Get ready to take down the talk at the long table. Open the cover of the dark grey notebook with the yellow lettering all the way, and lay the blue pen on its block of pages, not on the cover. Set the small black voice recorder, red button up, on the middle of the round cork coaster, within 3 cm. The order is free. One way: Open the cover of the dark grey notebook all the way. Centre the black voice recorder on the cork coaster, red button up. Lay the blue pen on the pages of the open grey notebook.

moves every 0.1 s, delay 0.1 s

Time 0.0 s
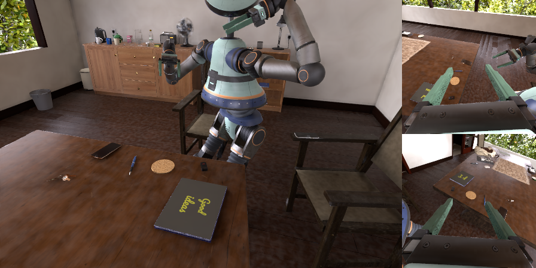C529 R462579542509545411402489484080e454608640 L522523494410543501497490599080e597555457

hold
L499500499
L497501494502498500500
L493502486505496499500
L488505477508494498500
L482509469510491497500
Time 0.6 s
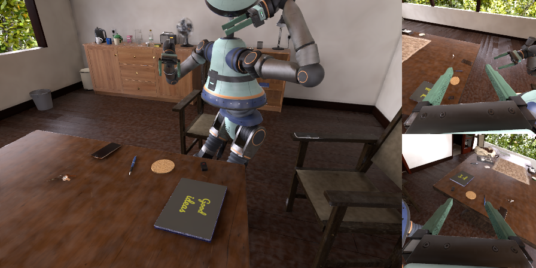C529 R462579542509545411402489484080e454608640 L521523491410544500494487599080e596556456

L478515460513488496500
Re500500500 L474523453515486494500e486515493
L471532448516484493500e483518493
L470542446516482491500e483520494
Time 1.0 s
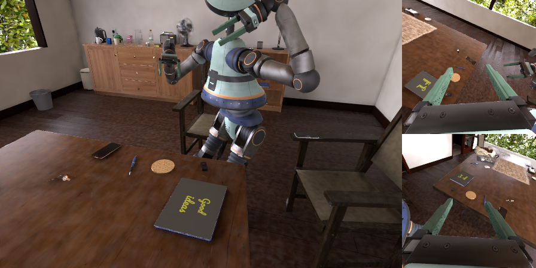C529 R462579542509545411402488484080e454608640 L511530474413550495477469592080e592561454

L470556444516479488500e482522495
L472566447514478486500e480524496
L474579451513478483500e481525498
L480585459510478481500e480524499
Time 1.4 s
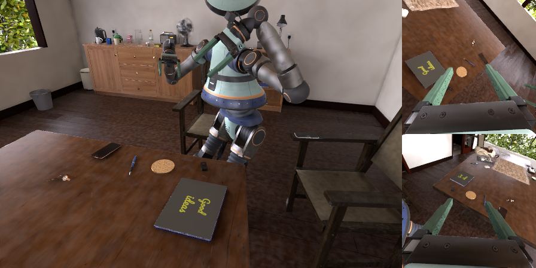C529 R462579542509545411402488484080e454608640 L498553450426566485446456572080e583571452

L486590466507479480500e480526501
L492590475504481480500e482525503
L498591483501482479500e482525505
L504584490498484479500e483526507
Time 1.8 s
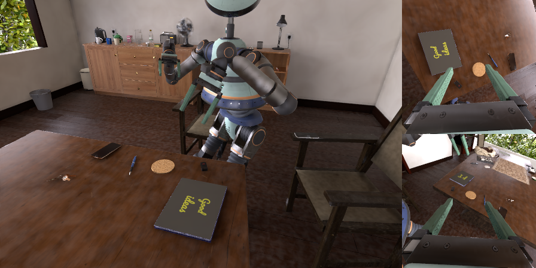C529 R462579542509545411402488484080e453608640 L491591435455586476417469545080e575582452

L507577496496487480500e484525508
L509568501494490482500
L510557503493493485500
L510548505493495487500
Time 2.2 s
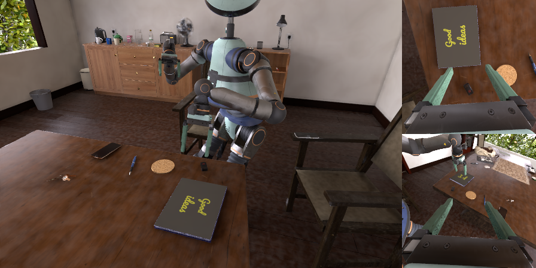C529 R462579542509545411402489484080e454608640 L493625433487593466404497527080e568593456

L509537506493497489500
L507528506494498491500
L505519504495499495500
L503512503497499497500
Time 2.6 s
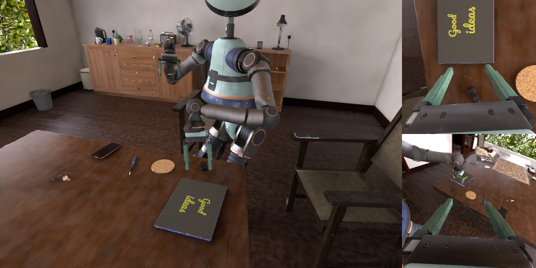C529 R462579542509545411402489484080e454607640 L497642435505590457403516521080e564599459

hold
L500500500
hold
hold
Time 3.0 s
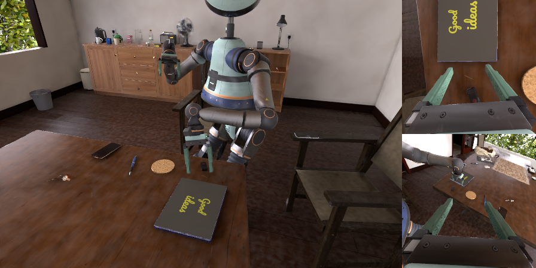C529 R462579542509545411402488484080e454607640 L498646435508589454404519520080e564600460

hold
L499501499500501500500
L498503498e499497498
L498504499e499495497
L499504500e499496497
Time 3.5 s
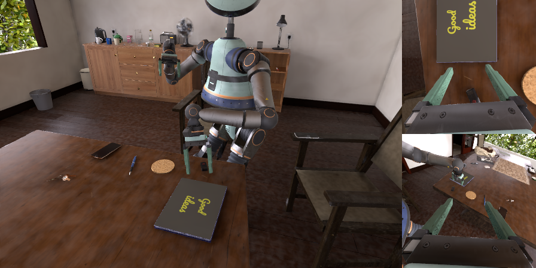C529 R462579542509545411402489484080e454608640 L497646435507589454404519520080e564600459

L500504500500501500500e500496498
L500505500e500496498
L500505500500500500500e500496498
L500506500e500497498
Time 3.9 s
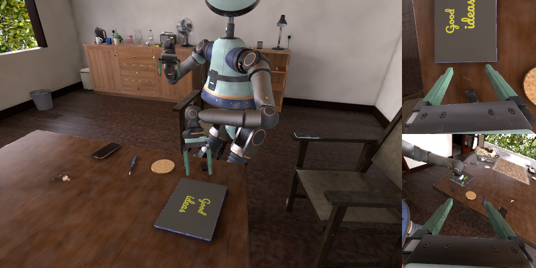C529 R462579542509545411402488484080e454607640 L497648435507589454404519521080e564598458

L500505499e500498498
L500505499
L500505500
L500505501
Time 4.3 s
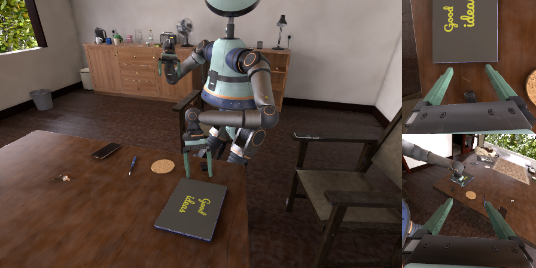C529 R462579542509545411402488484080e453608640 L497651435507589454404519521080e563597457

L500505500
L500500500
hold
hold
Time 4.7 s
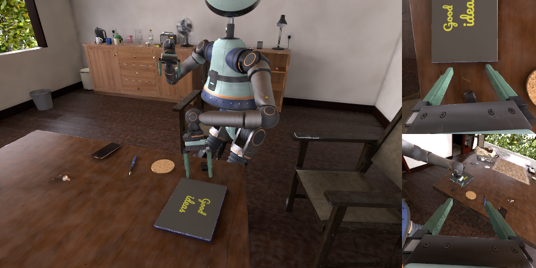C529 R462579542509545411402489484080e453608640 L497651435507589455404518521080e564597458

hold
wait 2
L499500496
L498500493
L498500493
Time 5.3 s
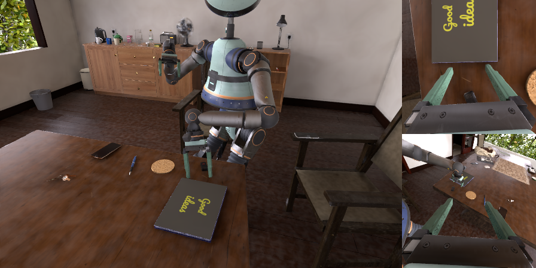C529 R462579542509545411402488484080e453608640 L497651434507589455404519521080e563597458

L499499495
L499498496
L499496496
L500492497
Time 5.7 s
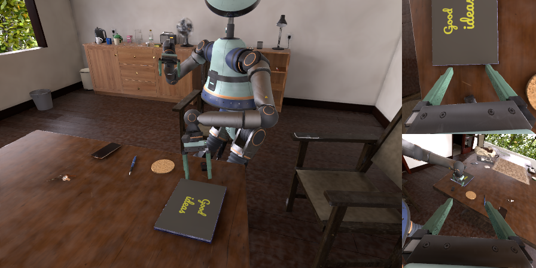C529 R462579542509545411402488484080e453608640 L496651432507589455404519521080e563597457

L500489497
L502486496497500501500e503491495
L504484495494500502500e506486493
L506483494491500503500e510487494
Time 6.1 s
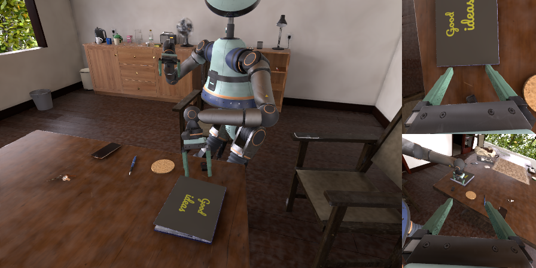C529 R462579542509545411402488484080e453608640 L496646431507588453404519521080e563595456

L508482493489500503500
L510483491489500504500
L510484491489500505500
L506490494493501503500
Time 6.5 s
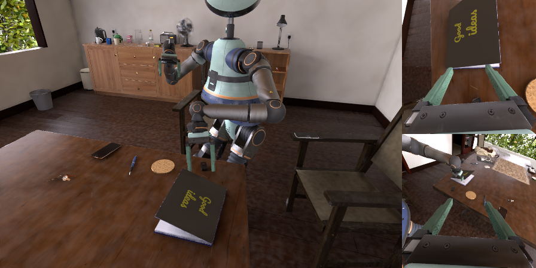C529 R462579542509545411402489484080e453608640 L499638428502580440403517519080e569589454

hold
L500500500499500500500
hold
hold
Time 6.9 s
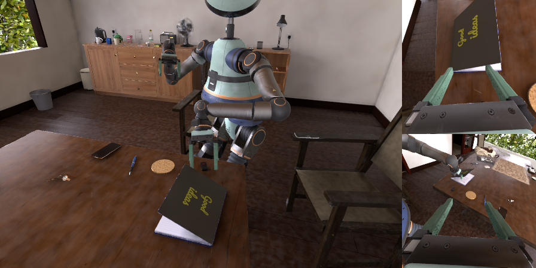C529 R462579542509545411402489484080e453608640 L501636426499576435403515518080e572588454

L500493498498500502480
L500485495496500504466
L507479491497502505500
L514477487499504506470
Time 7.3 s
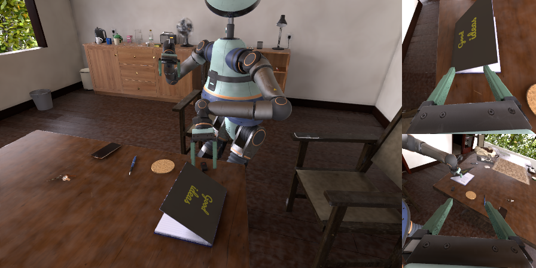C529 R462579542509545411402488484080e453608640 L501633426497574433402513518065e573587453

L522479485501504506500
L529482485503504505485
L536486485505504504500
L541490485506505504500
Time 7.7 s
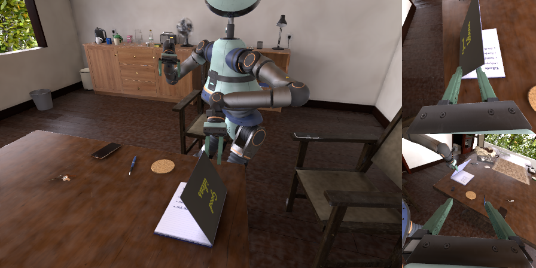C529 R462579542509545411402489484080e453608640 L510624420487574434403504524032e588569453

L545499486506505504500
L547507487506505505513
L545515489506506507500
L541522491505507509523
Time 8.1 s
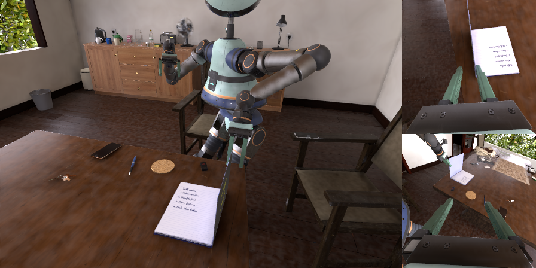C529 R462579542509545411402489484080e453608640 L529623414478578442405496531033e602540463

L533528494505507509500
L529532497505507508500
L525533500506507506500e512518502
L520532501506506505500
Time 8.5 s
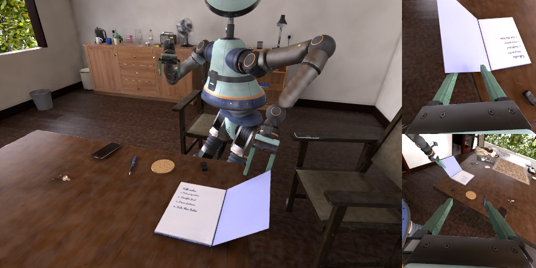C529 R462579542510545411402489484080e453608640 L544635411462579451410481539056e608536469

L514527501506504505500
L510522502506503503500
L506515503505502500500
L503511504504500499500
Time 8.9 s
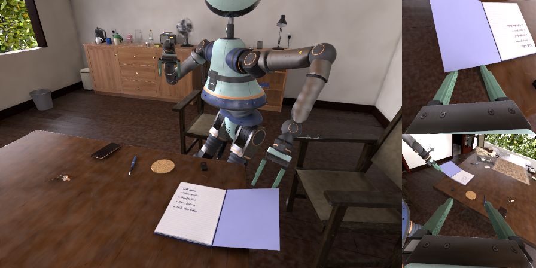C529 R462579542509545411402489484080e453608640 L551646411453580461415471543056e608542467

L502507507
L502503509501500500500
L502501506
hold
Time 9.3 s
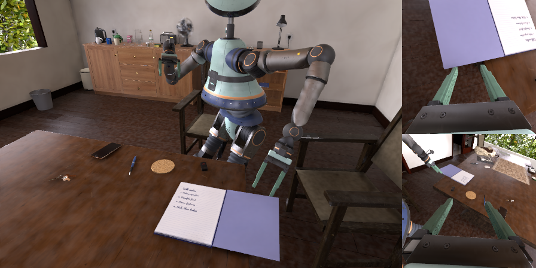C529 R462579542509545411402488484080e453608640 L552650413454581464415470542056e607542466

hold
hold
L500493509500499499500
L499485517500498499500
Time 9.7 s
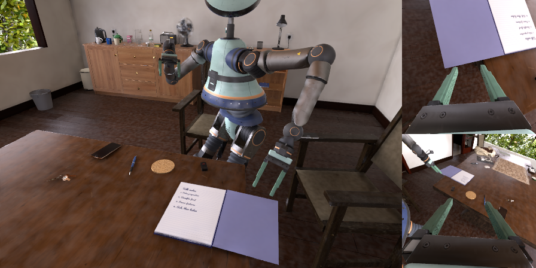C529 R462579542509545411402489484080e453608640 L553650414454582465414470542056e607542466

L487477523499494497500
L472476528499490496500
L462480531498488494500e508514502
L457486531498487493497
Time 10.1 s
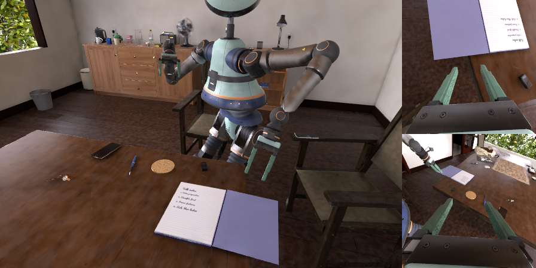C529 R462579542509545411402488484080e453608640 L545640426463583459409475533056e613540473

L455492531498486493500
L455496531498485492500
L454499532498484492500
L456503531499484492500
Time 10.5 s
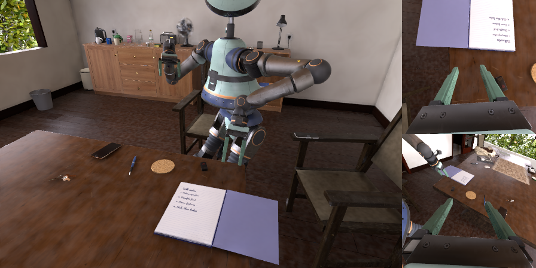C529 R462579542509545411402488484080e453608640 L525637440482585451402487513053e604554461

L457508531499486492500
L458514530499488493500
L466518523499491495500
L477520515500493496500
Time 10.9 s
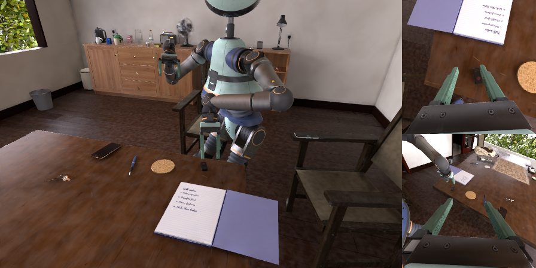C529 R462579542509545411402489484080e453607640 L506641453501586448400497493053e571576450

L488517508
L496512503500498499500
hold
L500502500
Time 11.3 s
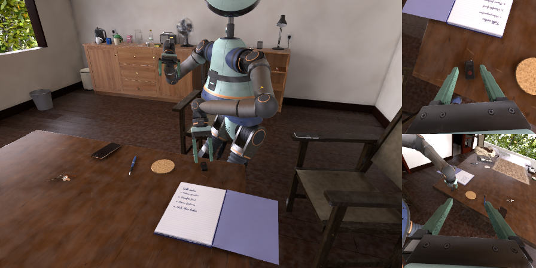C529 R462579542509545411402488484080e453607640 L502648456507586449401500487053e559584452

hold
hold
L500505499
L500510499500500500487
L500511498
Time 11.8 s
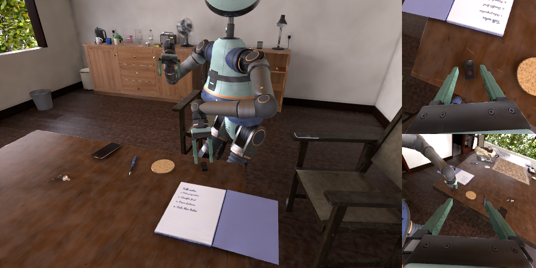C529 R462579542509545411402489484080e453608640 L502649456507586449401500487053e559584452

L500509498
L500505499
hold
hold
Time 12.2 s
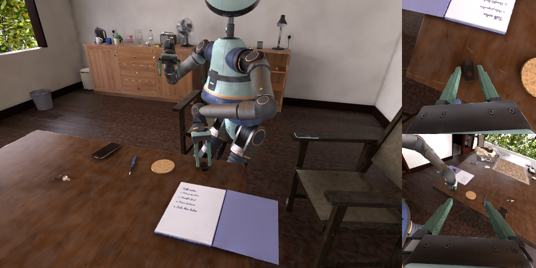C529 R462579542509545411402489484080e453608640 L502652455507586449401500487040e559586452

L500500500500500500482
hold
hold
L500501500
L500501500500500500493
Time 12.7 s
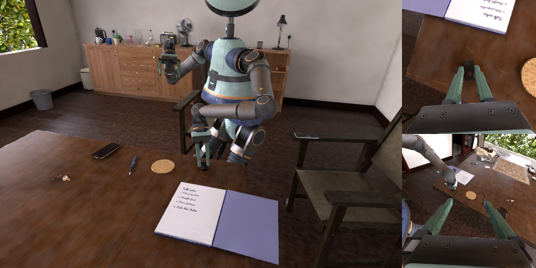C529 R462579542509545411402489484080e453608640 L502652455507586449401500487025e559586452

hold
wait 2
L497491500500502500500
L492481500500506500500
L476474500500513500500
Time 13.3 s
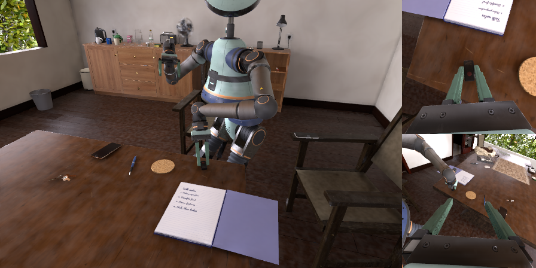C529 R462579542509545411402489484080e454608640 L501650455505586448401500490025e559585452

L459474501500520500500e482490498
L448482502500524500500e476492500
L445490502500526500500
L443498502500528500500
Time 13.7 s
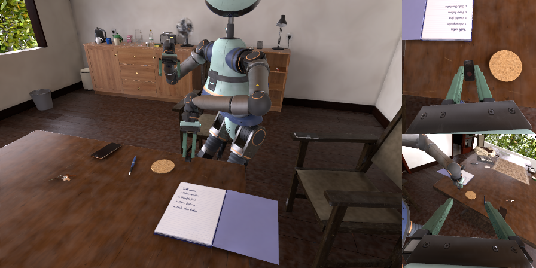C529 R462579542509545411402488484080e453608640 L483641456490585449402500520025e552581452

L444505501501527500500
L453513501501522500500
L466518500500516501500
L481517499500510501500
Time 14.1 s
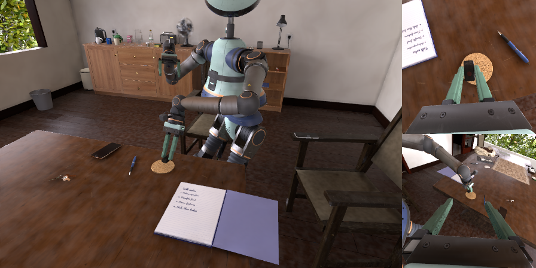C529 R462579542509545411402488484080e453608640 L461644457473586456415500553025e543582454

L494512500500505501500
L499506500
hold
hold
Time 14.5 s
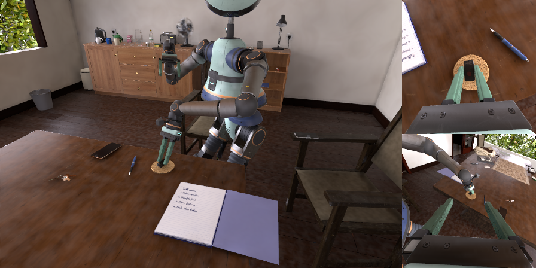C529 R462579542509545411402488484080e453608640 L458648457469585458419500559025e541584455

hold
L500504502500501499500
L500507504
L500507503
L500505501
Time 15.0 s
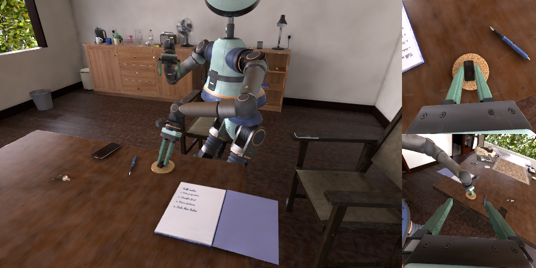C529 R462579542509545411402489484080e453608640 L458650457469586458420500560025e541585455

L500503500
L500502500501500500518
hold
hold
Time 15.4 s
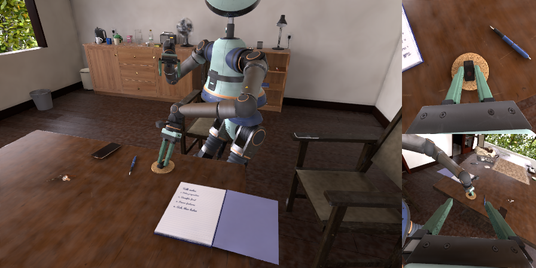C529 R462579542509545411402488484080e453608640 L457651458469586459420500560030e541585456

hold
hold
hold
L498486501499499500500
L492474501499496500497
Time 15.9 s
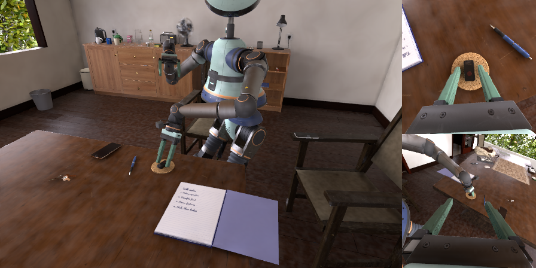C529 R462579542509545411402489484080e453608640 L457651457469586459420500560043e541585456

L473473503498489501500e467492510
L456480503496482502496
L451490504495480502500
L456500504496481502500
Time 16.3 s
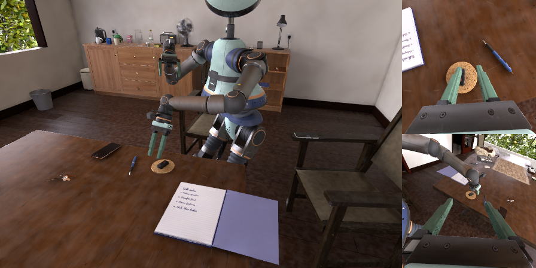C529 R462579542509545411402488484080e453608640 L446641458475584452411500547036e527583461

L461507503496483502500
L468513501496486502500
L475517500497489501500
L486516499498493501500
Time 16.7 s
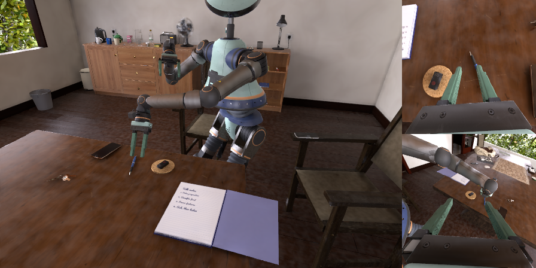C529 R462579542509545411402488484080e453608640 L429644460487581443403500522036e506584480

L495512499498496501500
hold
hold
L500501499
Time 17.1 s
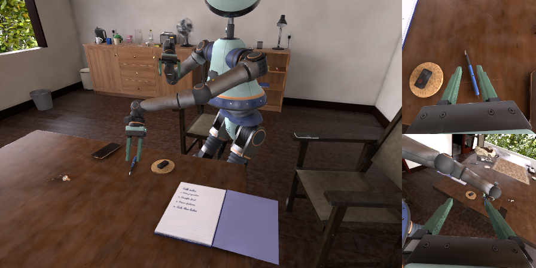C529 R462579542509545411402488484080e453608640 L426649460491580440401500515036e500585490

hold
hold
L498504502
L497509503501500500490
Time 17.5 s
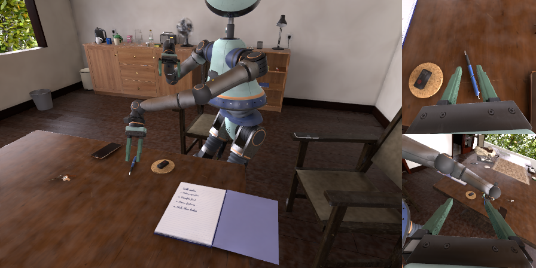C529 R462579542509545411402489484080e453608640 L426649460491580440401500515036e500585490

L498509502
L499507499
L499504498
hold
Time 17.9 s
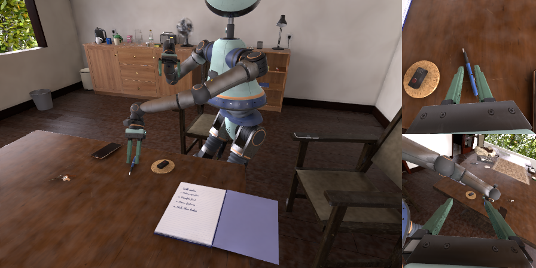C529 R462579542509545411402489484080e453608640 L425653460491580441401500515026e499586494

hold
L500500500500500500482
hold
hold
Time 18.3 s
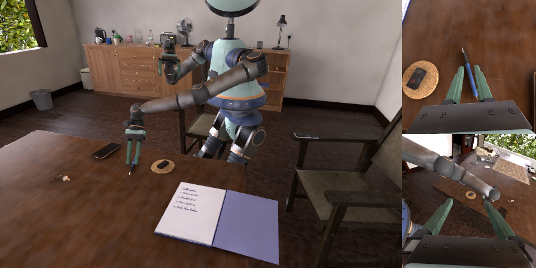C529 R462579542509545411402488484080e453608640 L425653460491580441401500515021e499586494

hold
L500501500500500500497
hold
hold
hold
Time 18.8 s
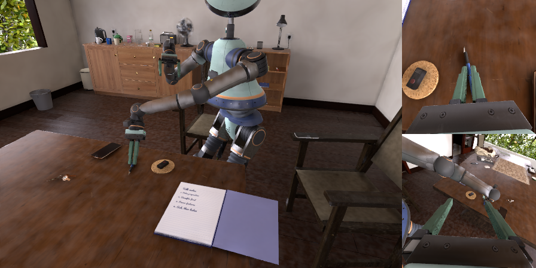C529 R462579542509545411402488484080e453608640 L425653460491580441401500515009e499586495

L502491498
L505481496500501500500
L514474486
L527473477500501500500e528488451
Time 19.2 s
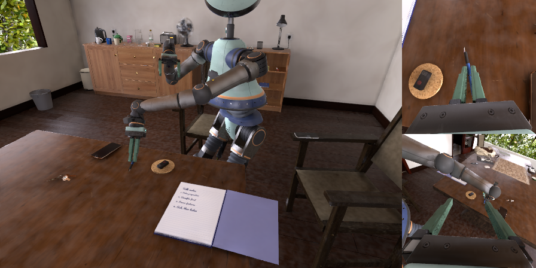C529 R462579542509545411402489484080e453608640 L426648459490580441401500516009e500585490

L537477468500502500500
L541482464
L543487463501502499500
L544490461501502499500
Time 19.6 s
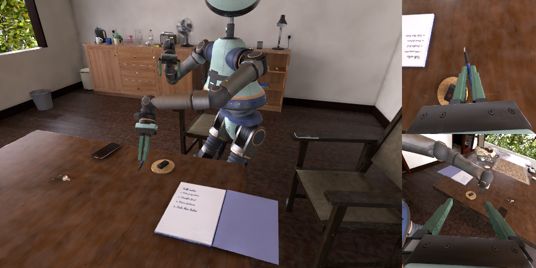C529 R462579542509545411402489484080e454608640 L442638445489580441402499518009e516581468

L545493460500502499500
L544496462500503499500
L543499462500503500500
L544501461500502500500
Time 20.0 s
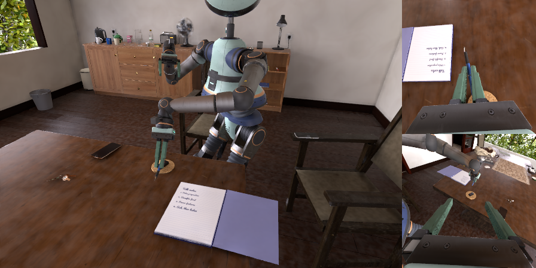C529 R462579542510545411402489484080e454608640 L461635427487580441403500523009e537578455

L544504461501502500500
L543506461501502500500
L542510461500502500500
L540515463500502499500
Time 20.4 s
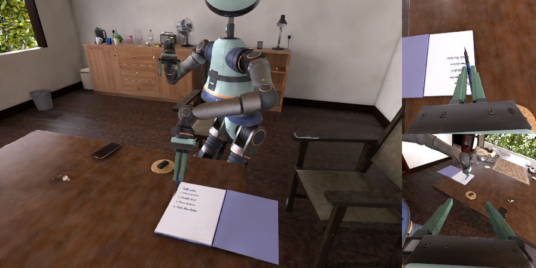C529 R462579542509545411402489484080e454608640 L480637410484580442403500526009e557575450

L531519470500502499500
L520520479
L511518489
L504511495
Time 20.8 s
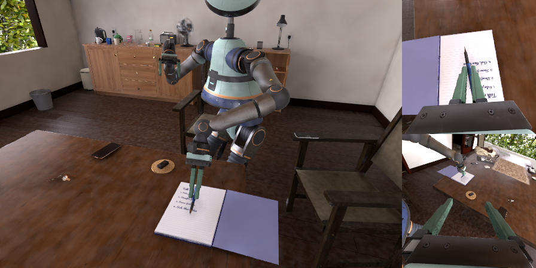C529 R462579542509545411402489484080e454608640 L492645398484580443404500528009e567575450

L501505499
hold
L500500500
hold
L499501500
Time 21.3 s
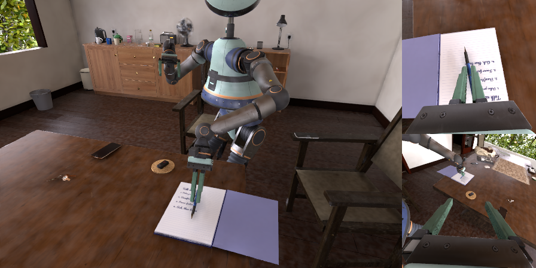C529 R462579542509545411402488484080e453607640 L492647398484580442404500528009e567576450

L499504500
L500507500e499499500
L501507500e500499500
L500504500e499500500
